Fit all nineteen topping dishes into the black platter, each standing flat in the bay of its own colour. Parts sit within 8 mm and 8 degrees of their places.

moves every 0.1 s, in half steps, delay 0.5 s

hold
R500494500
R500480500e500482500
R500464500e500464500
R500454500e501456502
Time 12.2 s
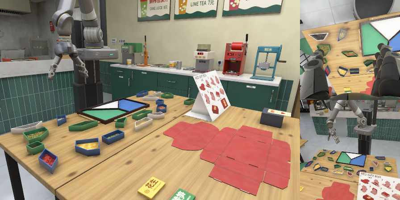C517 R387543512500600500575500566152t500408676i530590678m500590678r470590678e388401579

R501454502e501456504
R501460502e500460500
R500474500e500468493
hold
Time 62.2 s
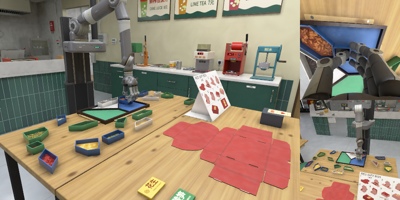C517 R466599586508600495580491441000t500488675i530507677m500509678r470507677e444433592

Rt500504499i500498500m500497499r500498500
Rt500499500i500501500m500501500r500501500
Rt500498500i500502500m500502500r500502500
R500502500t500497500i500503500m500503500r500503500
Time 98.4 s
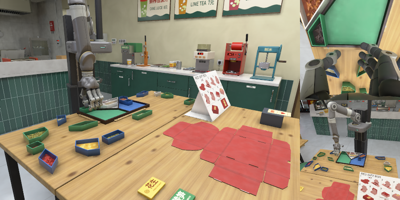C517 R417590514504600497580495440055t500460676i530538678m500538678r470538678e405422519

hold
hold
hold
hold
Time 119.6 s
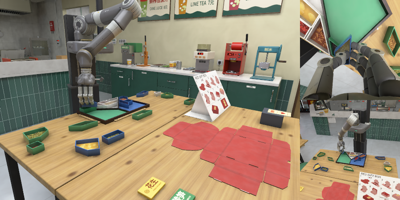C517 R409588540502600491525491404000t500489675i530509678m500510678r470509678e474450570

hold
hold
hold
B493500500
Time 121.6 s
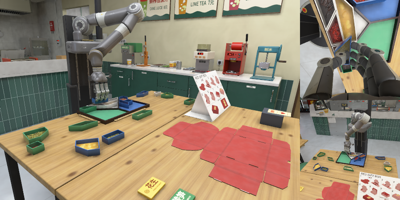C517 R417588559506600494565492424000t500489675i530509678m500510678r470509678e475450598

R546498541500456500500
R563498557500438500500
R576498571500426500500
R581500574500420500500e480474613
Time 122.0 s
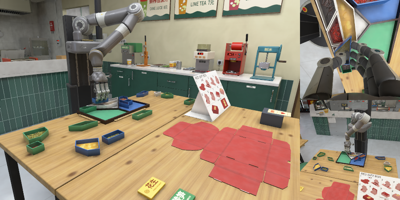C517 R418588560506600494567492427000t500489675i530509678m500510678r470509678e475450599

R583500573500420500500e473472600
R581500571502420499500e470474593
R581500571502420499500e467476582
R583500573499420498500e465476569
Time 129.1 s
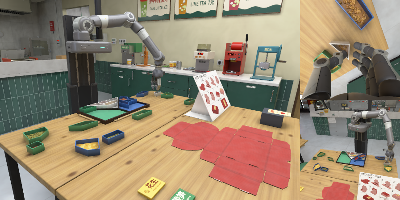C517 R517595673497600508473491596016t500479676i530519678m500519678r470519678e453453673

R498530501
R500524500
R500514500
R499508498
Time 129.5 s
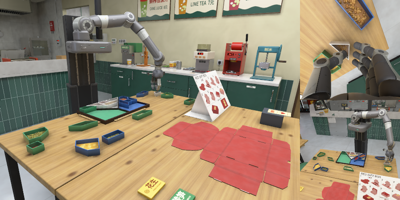C517 R518597673497600508473491596016t500479676i530519678m500519678r470519678e454454673

hold
hold
Rt500504500i500495500m500496500r500495500
Rt500505500m500495500
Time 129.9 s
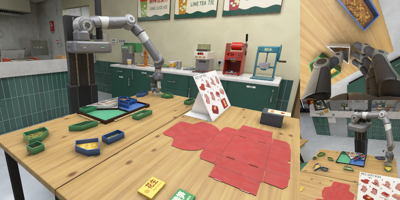C517 R517602673498600508473492596016t500479676i530519678m500519678r470519678e455458673

Rt500505500i500495500r500494500
Rt500505500i500494500m500495500r500494500
Rt500505500i500495500m500495500r500494500
Rt500505500i500494500m500495500r500494500
Rt500505500m500495500
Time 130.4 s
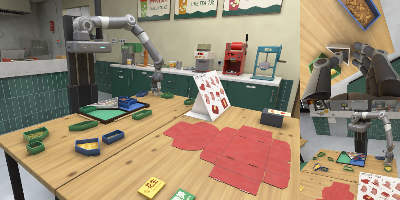C517 R517602673498600508473492596013t500481676i530517678m500517678r470516678e455458673

Rt500503499i500498499m500498499r500498499
Rt500509495i500496497m500496497r500495497
Rt500515492i500493496m500492496r500492496
Rt500514493i500494497r500493497
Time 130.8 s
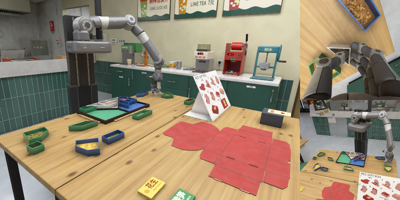C517 R517602673498600508473492596001t500486676i530510678m500511678r470510679e455458673

R500496500t500510495i500496498m500494497r500496498
R500486500
R500472500e491478504
R499452498m500493498e489468506
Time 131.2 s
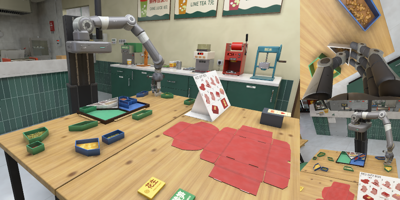C517 R517602673498600508473492596000t500488676i530508678m500510678r470507678e455458673

R496442498e482454506
R492454493500508500500m500492497
R487474480500518500500t500509496i500496499e498468491
R473486460501530502500e505458476
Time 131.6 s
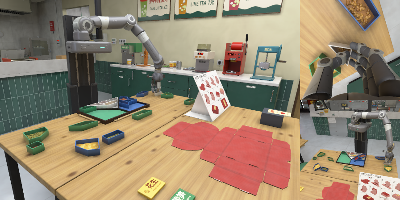C517 R518600673498600508473492596000t500489675i530507677m500511677r470507677e454456673

R460488440501546502500m500493497
R443492421500564500500t500510495m500492497
R432496406498578501500t500512494i500495498m500491497r500496498e495460484
R427500397500584503500t500513493i500494497m500490496r500495498e500468480
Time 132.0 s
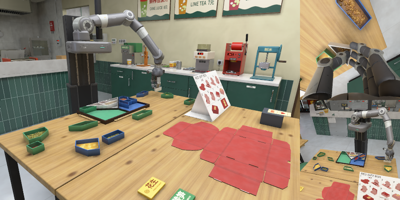C517 R516590672499600508477492597000t500489675i530507677m500511678r470507677e452447673

R428500394500584503500t500514493r500494498e505472476
R429500396498584501500e510476470
R427500397498584501500m500489496e511484472
R426500398500584500500e514494475
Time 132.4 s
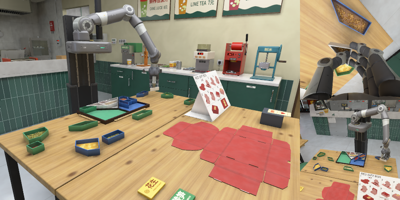C517 R506588658502600509517491598000t500489675i530507677m500511678r470507677e452437668

R427500397498584501500e516500475
R427502397498584501500e521508472
R427502397498584501500e526512465
R429500396498582501500e530518463
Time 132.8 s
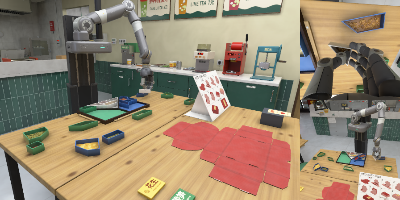C517 R491588635506600506573491568000t500490675i530507677m500511678r470506677e454431661

R429500396500584500500e533524458
R427500397500584500500
R430500397500584500500
R430502397498584501500
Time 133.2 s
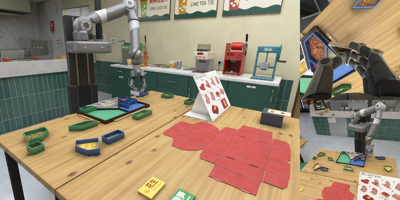C517 R475589612508600501599492510000t500490675i530507677m500510678r470506677e458433655

R429502399498582501500
R437504410500572500500
R447506423500562500500
R461508442498546501500
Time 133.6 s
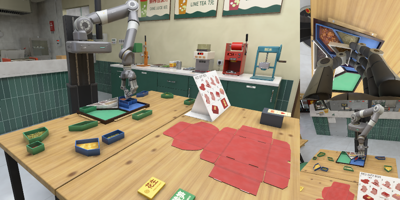C517 R459589589507600496585492448000t500490675i530507677m500510678r470506677e466437642

R474508462498530501500i500496499m500488495
R487504482500516500500
Rt500512494i500497499m500490495r500496498
R500500500t500509496i500498499m500491496r500498499
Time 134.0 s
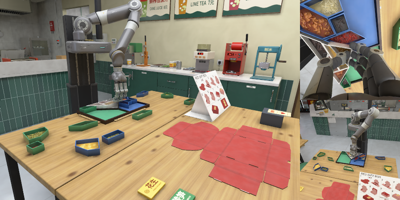C517 R445590568504600493541492409000t500490675i530507677m500510678r470506677e473441620

hold
hold
R503500500503490500500
R503500500504480499500
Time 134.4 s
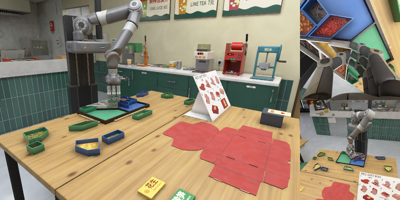C517 R440591561502600492522492403000t500490675i530507677m500510678r470506677e473442613

R503502500t500510495m500490496r500497499
R500504500t500512494i500497499r500496498
R500510500t500511495i500498499r500497499
R498514501t500509496i500498500
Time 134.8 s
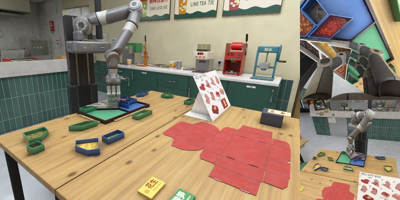C517 R440591561502600492523492403000t500489675i530507677m500511677r470506677e473442613

R497518502
R497520502e504522492
R498522501
R498522501500498500500
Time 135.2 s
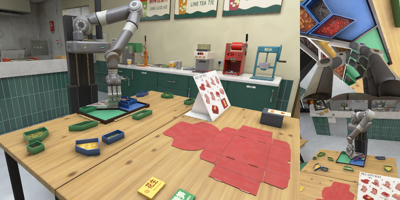C517 R441592561503600494531493405000t500489675i530507677m500511677r470506677e474444612

R498516501
R500510500
R500508500
R500508500
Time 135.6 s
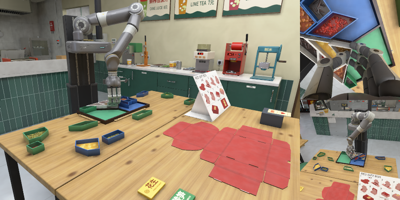C517 R440596561503600494530494405000t500489675i530507678m500511678r470506677e475449611

hold
R500502500
Ri500498499r500498499
Rt500510496
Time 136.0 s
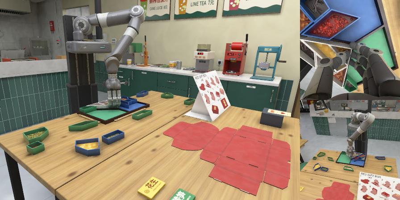C517 R440599561503600494531494405000t500489675i530507678m500511678r470506677e476452612

R500500500t500512494i500497498m500489495r500497498
hold
Rr500496499
Rt500512495i500497499
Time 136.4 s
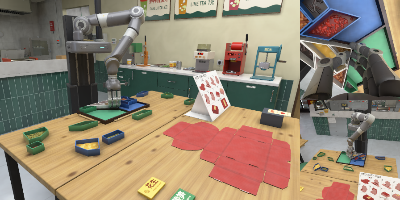C517 R440600561503600494531494405000t500489675i530507677m500511677r470506677e476453612

Rt500510495m500490496r500497499
Rt500504498i500499499m500496498r500499499
Rt500499500i500501500m500501500r500501500
Rt500498500i500502500m500502500r500502500
Rt500497500i500503500m500503500r500503500
Rt500496500i500504500m500504500r500505500
Rt500494500i500508500m500505500r500508500
Rt500493501i500509501m500503501
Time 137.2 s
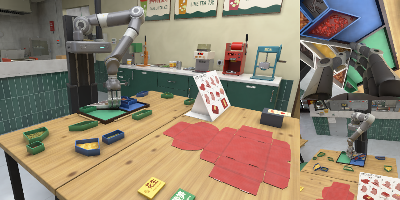C517 R440600561503600494531493405000t500489675i530507677m500511678r470507677e476453612

Rt500492501i500506501m500501500r500505501
Ri500502501
Rt500493502
hold
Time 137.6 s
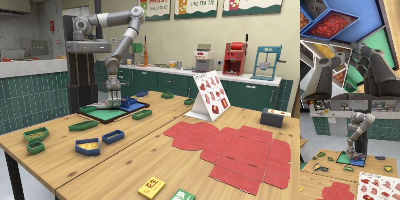C517 R440600561503600494531494405007t500485675i530512677m500516678r470512677e476453612

Rt500494502
Rt500494502
Rt500493502
hold
R497496502t500493503
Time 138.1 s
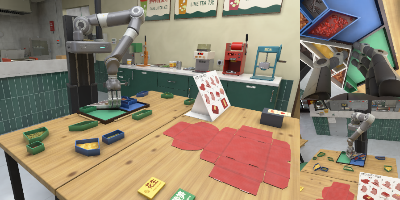C517 R440600561503600494531493405012t500481675i530517678m500517678r470516678e476452612

R497490502
R497478502
R497468502t500494501i500502500m500502500r500502500
R505468496500498500500
R516474491500496500500t500501499
R534478479501490502500t500505499
R552478469501482502500t500505499
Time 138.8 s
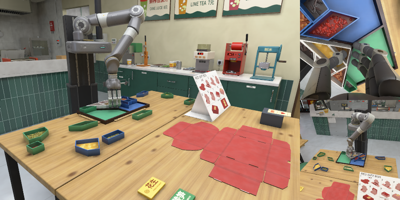C517 R440597561503600494531494405016t500477677i530517678m500517678r470516678e475450612

R573486457500476500500t500504499
R589494448500472500500
R598500441500468500500
R600500440500466500500
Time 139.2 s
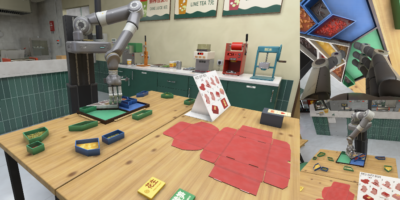C517 R444591559503600494535494407020t500475677i530519678m500518678r470518678e473442611

R599502443500468500500e507524482
R598504444500468500500e511536484
R589510448500470500500
R578514454500474500500
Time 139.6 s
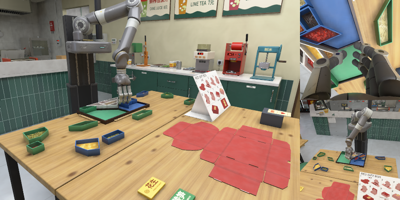C517 R462590548504600495554494416017t500479676i530519678m500519678r470518678e472438604

R556520465499482498500
R540522477499488498500
R522516489499494498500
R506508495
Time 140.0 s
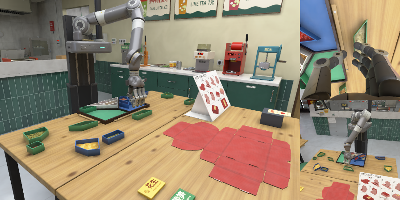C517 R481590537504600497571495430016t500479676i530519678m500519678r470518678e473442601

R500500500
hold
hold
hold
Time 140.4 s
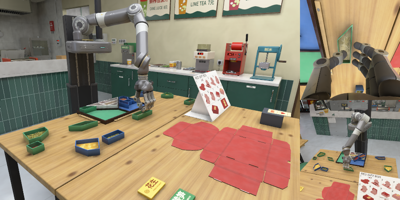C517 R493595530504600497579495439016t500479676i530519678m500519678r470518678e475452596

R500510500
R500518500
R500526500e503522498
R500528500e504524502
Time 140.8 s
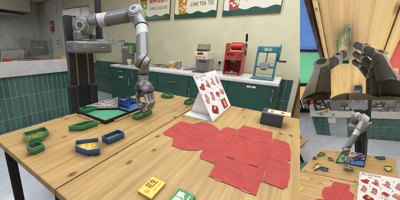C517 R493595530504600497579495439016t500479676i530519678m500519678r470518678e475452596

R500522500
R500514500
R500508500
hold
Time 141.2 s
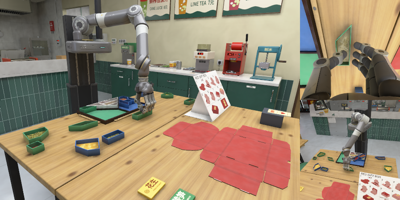C517 R493598530504600497579495439016t500479676i530519678m500519678r470518678e475453596

hold
Rt500505500i500495500m500496500r500495500
hold
Rt500505500i500495500m500496500r500495500
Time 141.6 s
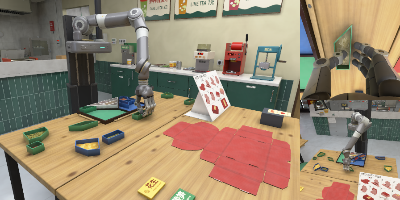C517 R493602530504600497579495439016t500479676i530519678m500519678r470518678e476458595

Rt500505500i500494500m500496500r500495500
Rt500505500i500494500m500496500r500495500
Rt500505500i500494500m500496500r500495500
Rt500505500i500495500m500496501r500495500
Rt500500499i500499499m500496500r500499499
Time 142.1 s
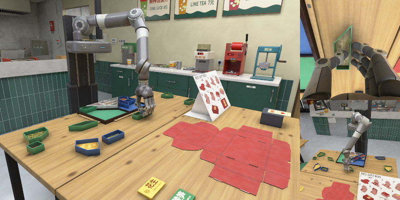C517 R493602531504600497579495439009t500483676i530514678m500515678r470514678e476458595

Rt500504498i500497498m500499499r500497498
Rt500511495i500493497m500497498r500494497
Rt500517492i500490496m500494497r500491496
Rt500518491i500490496m500493497r500490496
